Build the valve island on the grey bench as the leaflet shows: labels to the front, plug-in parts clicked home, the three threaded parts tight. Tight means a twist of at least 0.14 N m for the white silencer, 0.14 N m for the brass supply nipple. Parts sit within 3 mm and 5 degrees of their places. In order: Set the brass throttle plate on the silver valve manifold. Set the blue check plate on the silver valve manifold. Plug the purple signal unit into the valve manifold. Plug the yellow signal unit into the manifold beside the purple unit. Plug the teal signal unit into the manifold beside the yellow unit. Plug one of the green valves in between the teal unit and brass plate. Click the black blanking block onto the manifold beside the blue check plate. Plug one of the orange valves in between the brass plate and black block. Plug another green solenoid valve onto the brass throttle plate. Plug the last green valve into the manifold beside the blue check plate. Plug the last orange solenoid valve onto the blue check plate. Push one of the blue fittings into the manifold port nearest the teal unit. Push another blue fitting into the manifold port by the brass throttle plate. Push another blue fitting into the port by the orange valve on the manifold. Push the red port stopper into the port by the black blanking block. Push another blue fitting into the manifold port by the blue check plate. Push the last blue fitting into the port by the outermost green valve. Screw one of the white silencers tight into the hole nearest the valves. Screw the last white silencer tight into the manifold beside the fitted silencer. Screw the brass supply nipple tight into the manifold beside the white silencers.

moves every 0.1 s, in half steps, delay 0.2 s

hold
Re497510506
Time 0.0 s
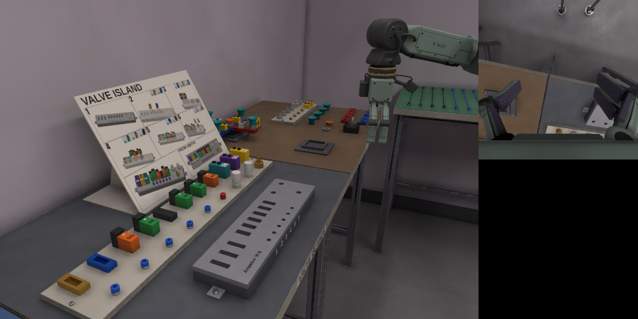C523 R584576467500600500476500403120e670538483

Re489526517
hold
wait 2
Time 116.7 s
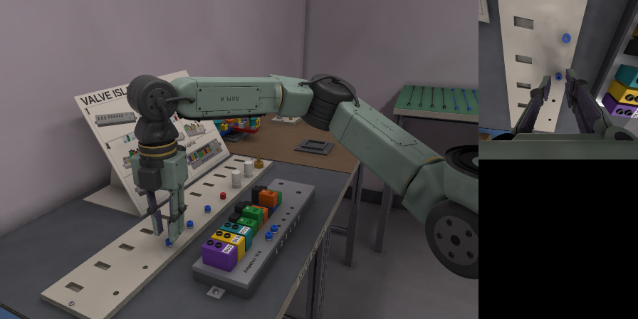C523 R464594391500600500596500471026e544545431

R501526502500500500497
R501520502
R500514500
R499508498
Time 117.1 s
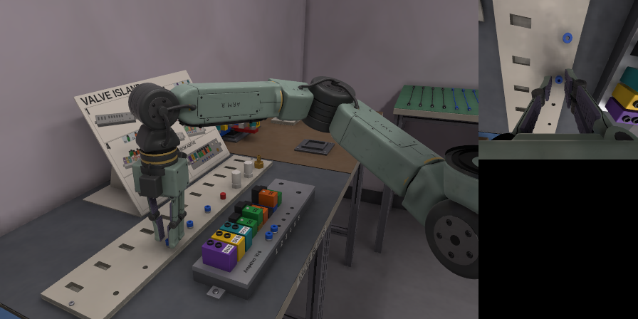C523 R464599391500600500596500471023e544547432

R500504500
hold
R500500500500500500477
hold
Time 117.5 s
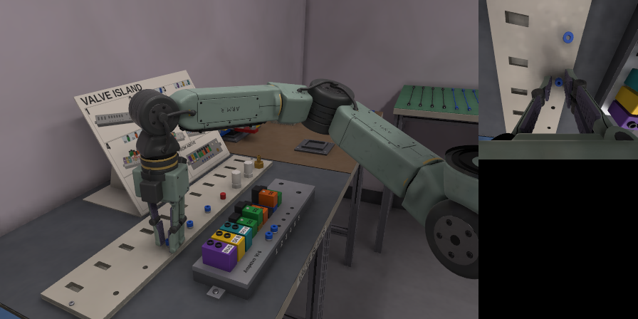C523 R464600391500600500596500471023e544548432

hold
hold
hold
hold
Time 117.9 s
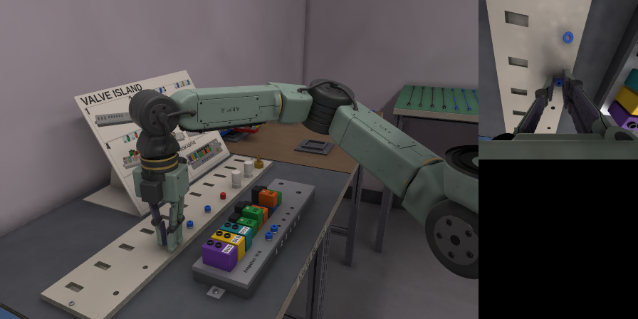C523 R464600391500600500596500471012e544548432

hold
hold
hold
hold
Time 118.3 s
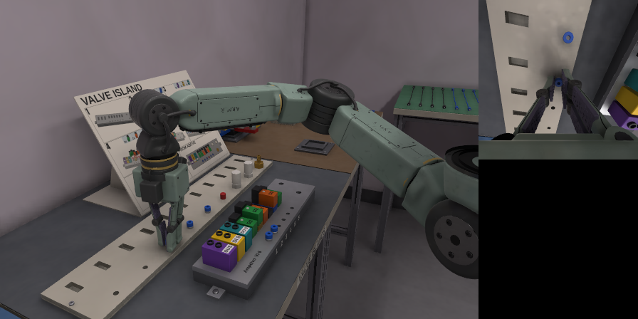C523 R464600391500600500596500471012e544548432

R500482500
R503460501
R517440502
R535430506
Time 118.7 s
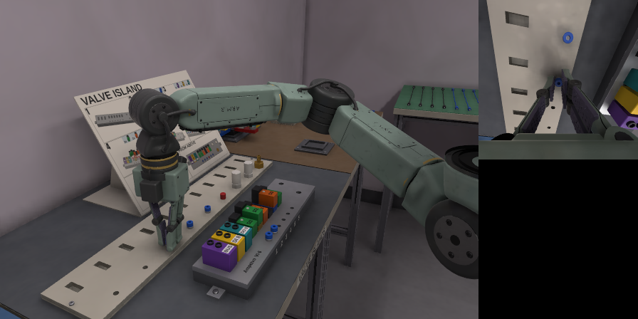C523 R464599391500600500596500471011e544547431

R559430508e550472511
R580440513e565480519
R593454515
R600464516
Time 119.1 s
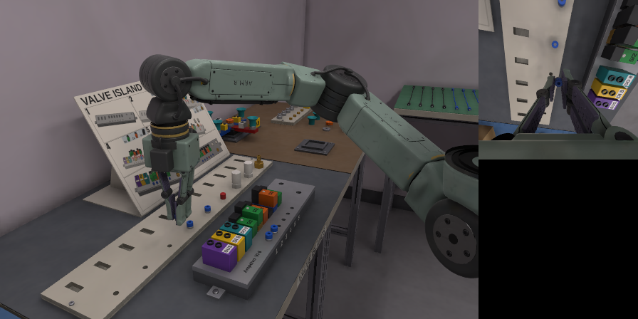C523 R473583393499600500596501471011e555540433

R604476516
R604490516
R604506516e595522519
R597522515e589534517
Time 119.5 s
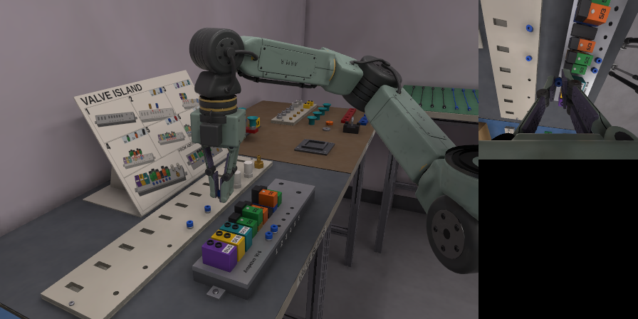C523 R492576396499600500596501471011e570538437

R580540513
R556552510e566520505
R531556506e550498495
R514550501
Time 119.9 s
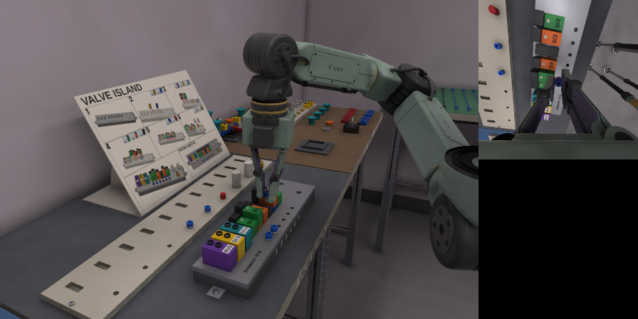C523 R514582399499600500596501471011e593544440

R504534500
R500520500
R500510500
hold
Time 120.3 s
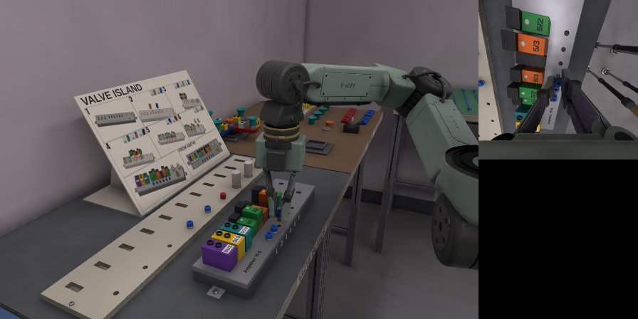C523 R517591400500600500596500471011e597545440

hold
hold
R500504500
R500508500
R500508500
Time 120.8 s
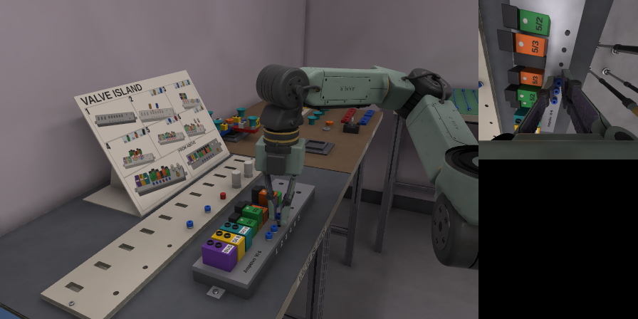C523 R517592400500600500596500471011e597545440

R500508500
R500512500
R500516500
R500516500
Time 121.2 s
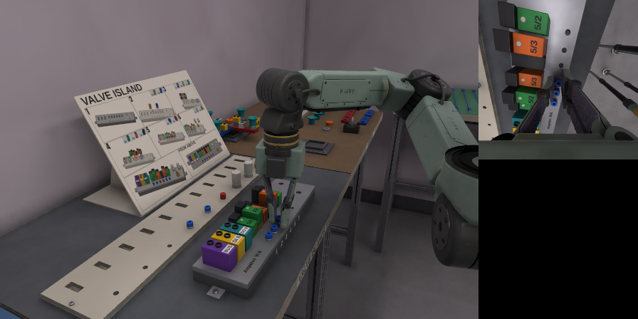C523 R517594400500600500596500471011e597546440

R500518500
R500520500
R500518500500500500500
R500506500
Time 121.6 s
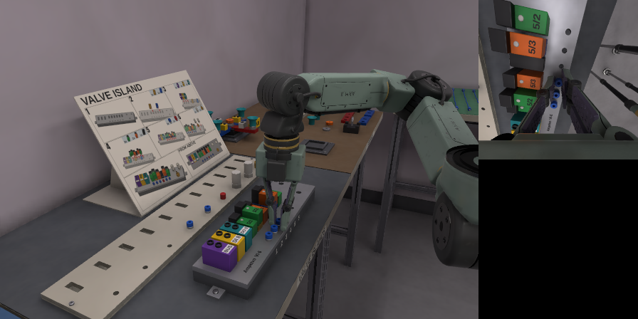C523 R517595400500600500596500471011e597546441

R500496500
R500494500
hold
hold
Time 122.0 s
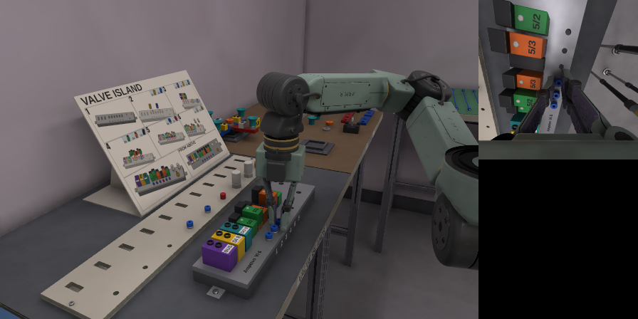C523 R517595400500600500596500471011e597546441

R500494500500500500510
hold
hold
hold
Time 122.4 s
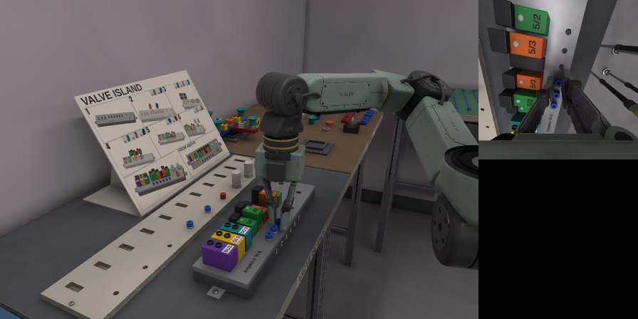C523 R517595400500600500596500471012e597546441

hold
hold
R500492500
R500476500
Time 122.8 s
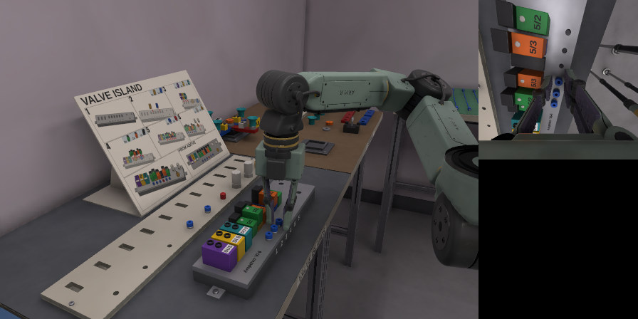C523 R517594400500600500596500471021e597546440

R498458501
R497442504
R488440516
R474450535e480488497
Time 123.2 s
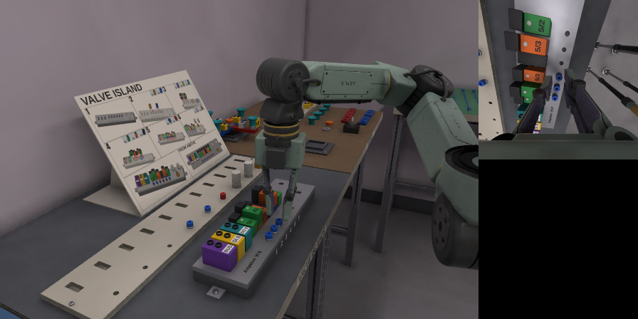C523 R517588400500600500596500471021e597544440

R458470553500500500505e470500503
R446488568
R440502578
R439514579
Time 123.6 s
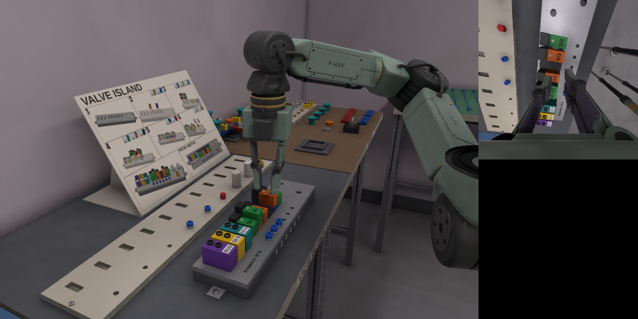C523 R510578409500600500596500471025e593541439

R441524576
R442532573
R448538567
R457540555
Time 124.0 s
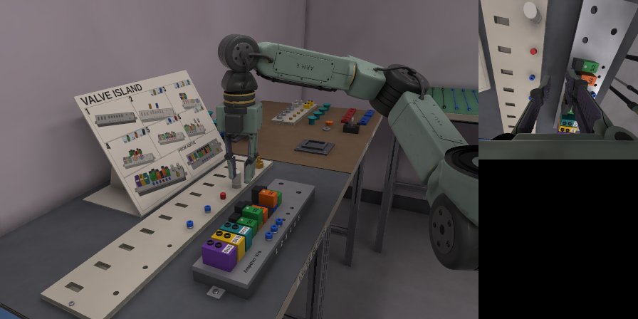C523 R495582427500600499596499471026e582544440

R467540543
R477538529
R486532517e492522507
R495524507
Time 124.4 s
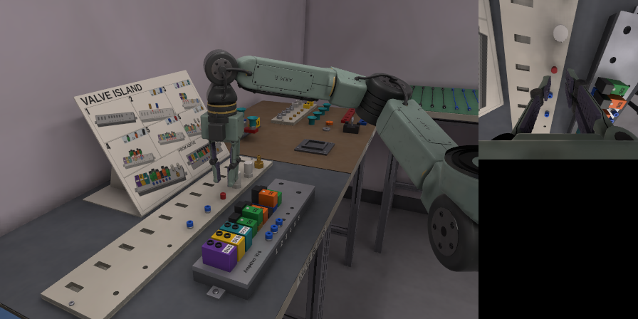C523 R488591437500600499596500471026e576548442

R499516503
hold
hold
hold
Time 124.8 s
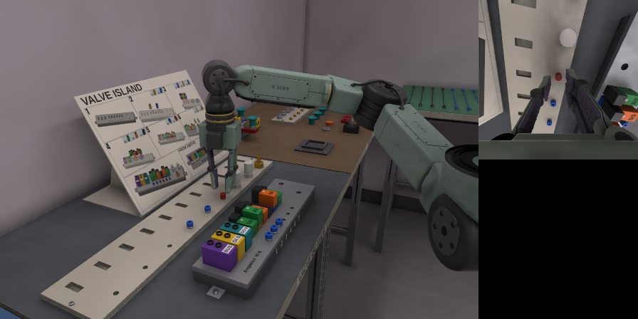C523 R487594438500600500596500471026e576551442

R499510498
R499522498
R500526500
R500522500500500500496
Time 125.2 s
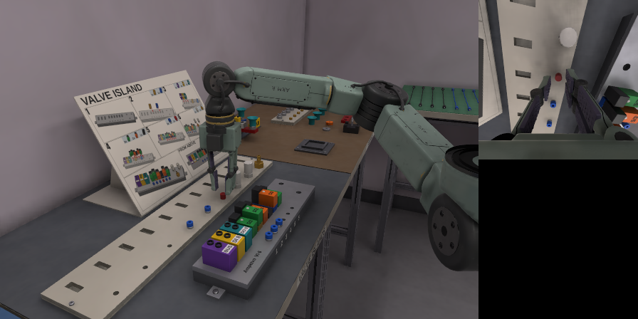C523 R487597438500600500596500471026e576552443

R500514500
R500508500
R500504500
hold
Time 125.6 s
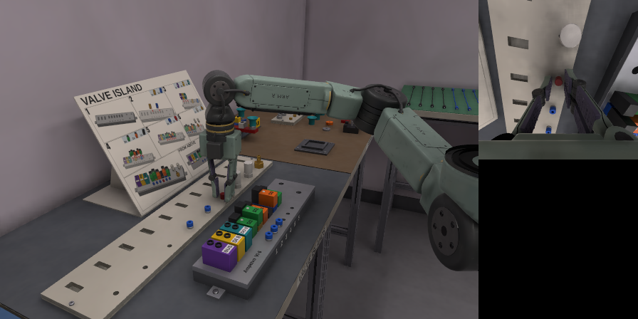C523 R487600438500600500596500471022e577553443

R500500500500500500478
hold
hold
hold
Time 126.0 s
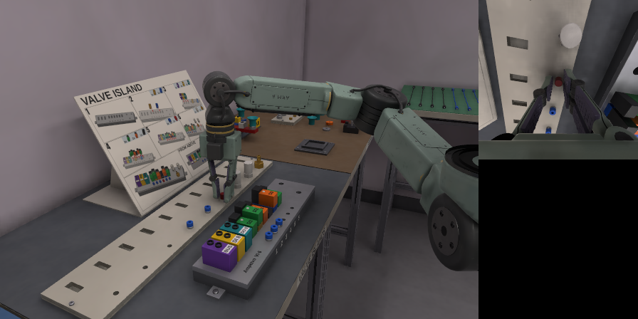C523 R487600438500600500596500471016e577553443

hold
hold
hold
hold
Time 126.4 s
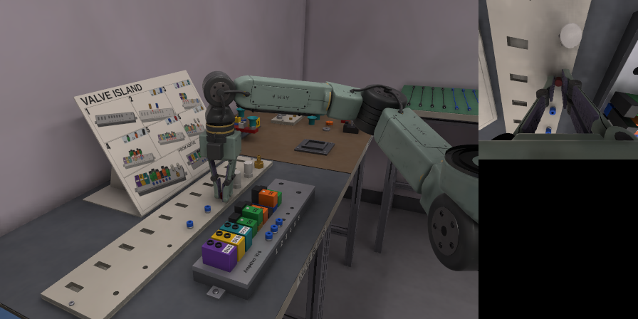C523 R487600438500600500596500471012e577553443

R500484500
R502464499
R510446490
R523438476
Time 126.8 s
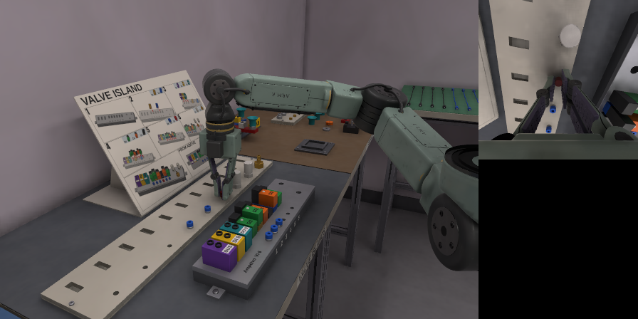C523 R487598438500600500596500471011e577553443

R540438460
R553442448
R562448438e545476491
R566456434e548482492
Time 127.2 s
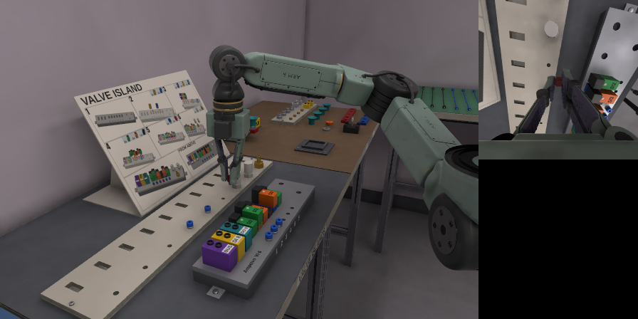C523 R494585432499600501596501471011e580546441

R566470434e548486492
R570482432e550488491
R566504437e547498495
R559522440e542508497
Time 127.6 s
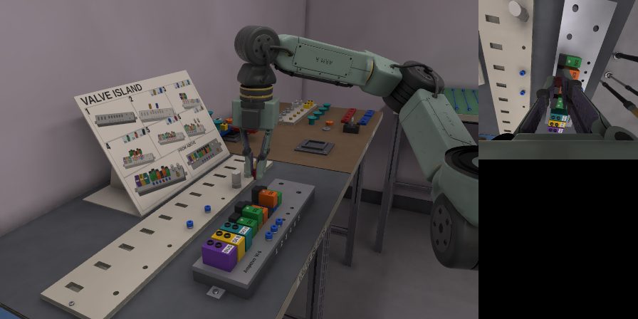C523 R510576415499600501596501471011e594541439

R542542456
R525554475
R512556489
R504546495
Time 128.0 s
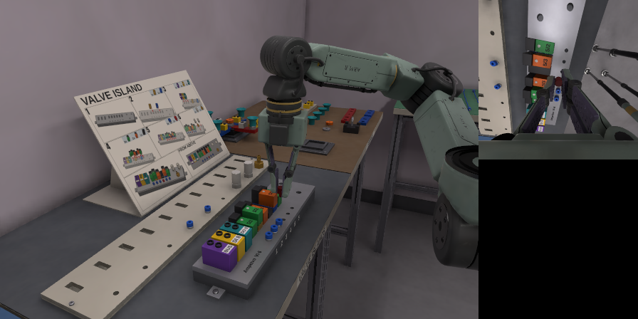C523 R520584406500600501596501471011e601544439

R500530500
R500520500
R500510500
hold
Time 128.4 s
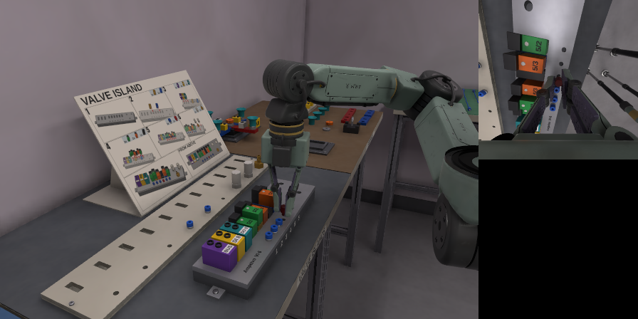C523 R520592405500600500596500471011e602547440

hold
R500504500
R500508500
R500508500
R500508500
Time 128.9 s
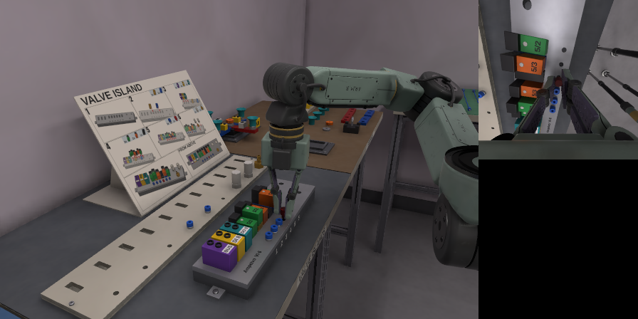C523 R520593405500600500596500471011e602547440

R500512500
R500516500
R500516500
R500518500
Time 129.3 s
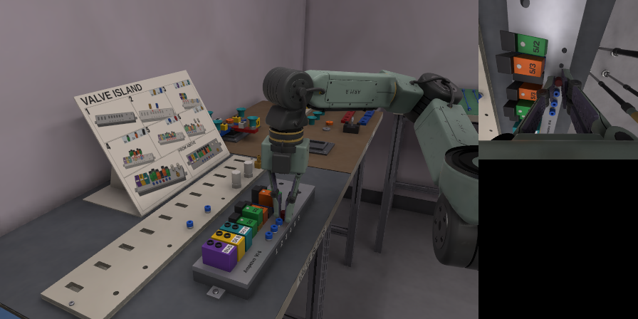C523 R520594405500600500596500471011e602548440

R500520500
R500518500
R500508500
R500498500
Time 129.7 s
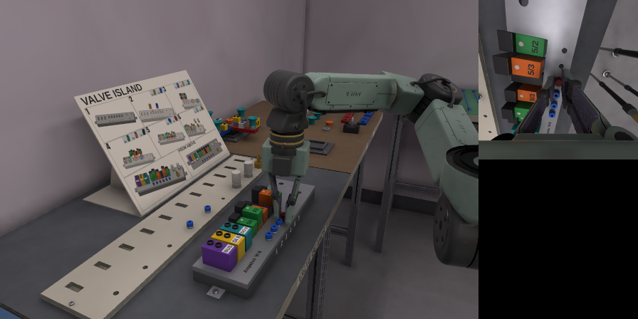C523 R520595405499600500596501471011e603548440

R500494500
hold
hold
R500494500500500500510
hold
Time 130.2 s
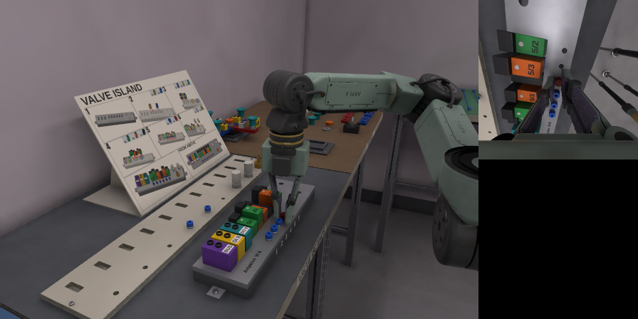C523 R520595405500600500596500471011e603548440

hold
hold
hold
hold
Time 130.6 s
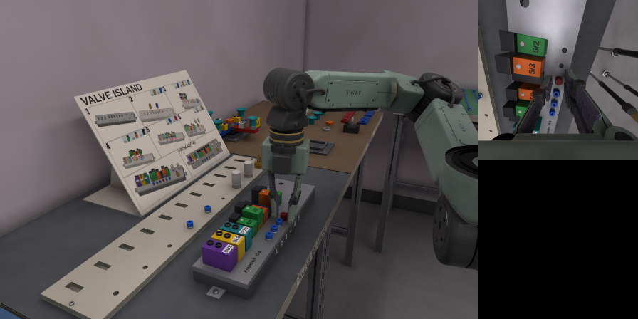C523 R520594405500600500596500471022e603548440

R500492500e496504502
R500476500
R496460500
R487446501
R464444501500500500505
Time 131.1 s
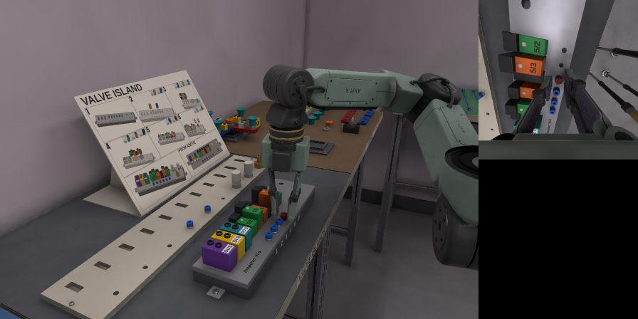C523 R520591405500600500596500471022e602546440

R437454502
R417468502
R405484502
R401496502e407492497
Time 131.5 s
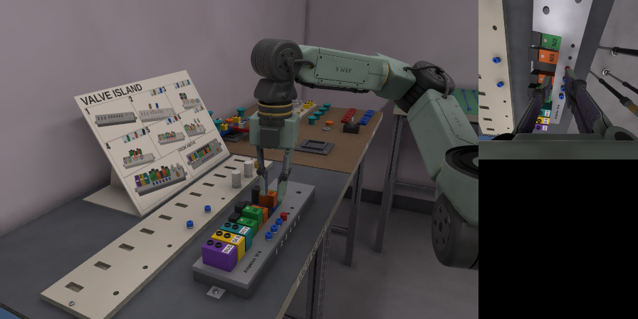C523 R512581406500600500596500471026e594540439

R403508503
R406518504
R406526504
R419534501
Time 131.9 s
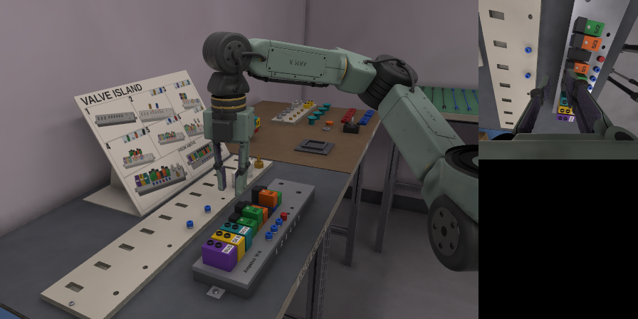C523 R489579406501600500596499471027e569538437

R435542502
R458544503
R480544502
R495536503
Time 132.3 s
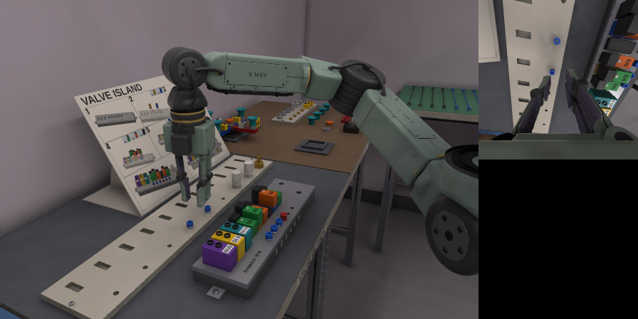C523 R474586407501600500596499471027e558540435

R500524500
R502514499
hold
R501502502
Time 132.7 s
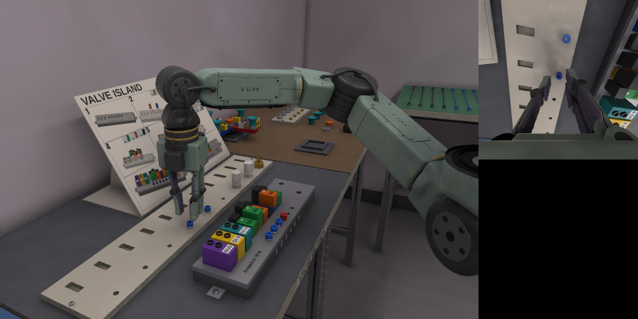C523 R471594407500600500596500471027e557543436

hold
hold
R500512500
R500522500500500500497
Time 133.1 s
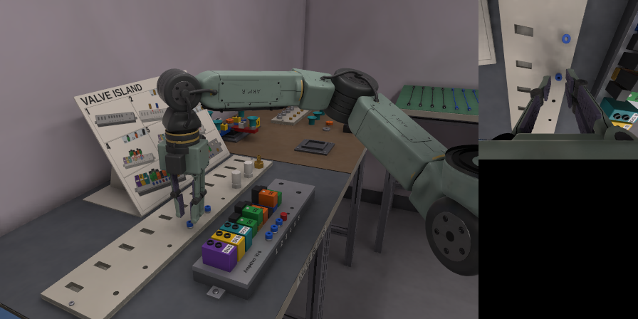C523 R472594407500600500596500471027e557543436

R500526500500500500497
R500522500
R500514500
R500508500
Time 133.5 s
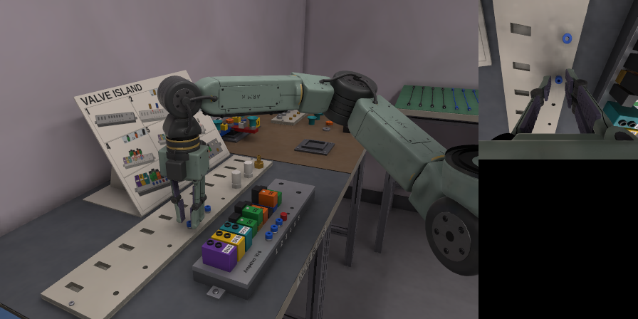C523 R471599407500600500596500471024e557545437

hold
hold
R500500500500500500477
hold
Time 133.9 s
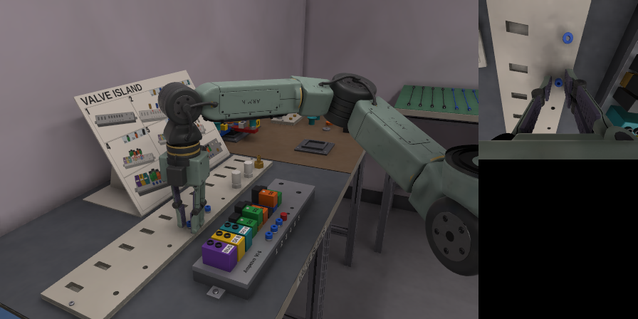C523 R472600407500600500596500471024e557546437

hold
hold
hold
hold
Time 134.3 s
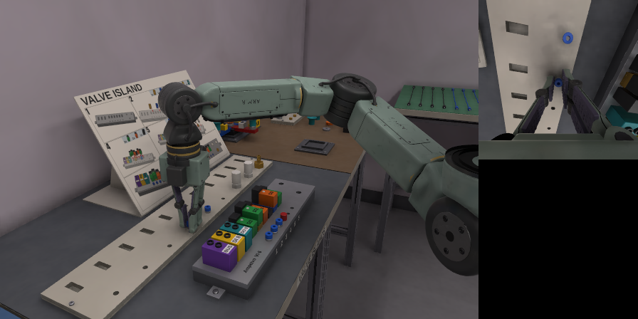C523 R472600407500600500596500471013e557546437

hold
hold
hold
hold
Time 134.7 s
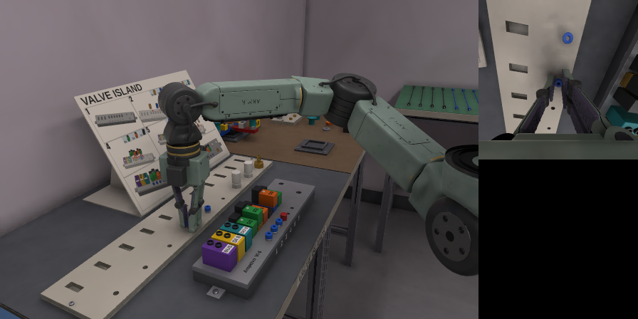C523 R472600407500600500596500471012e557546437

R500482500e499498498
R503462501e501492497
R519446501
R538438502
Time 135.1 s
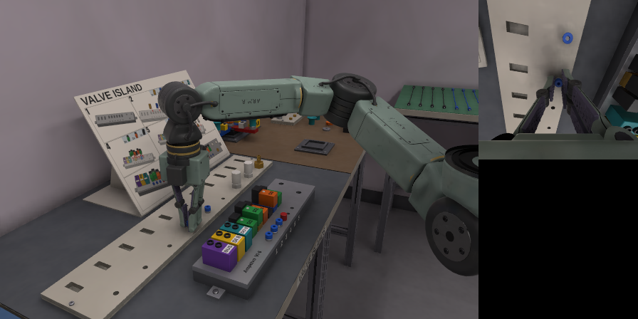C523 R472598407500600500596500471012e557545436

R562438505
R582444508
R593452508
R598460508
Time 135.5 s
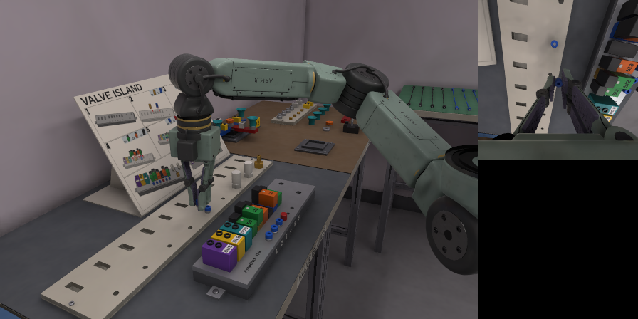C523 R482585408499600501596501471012e569539437

R601470509
R603482509e591512504
R602500510
R592518509
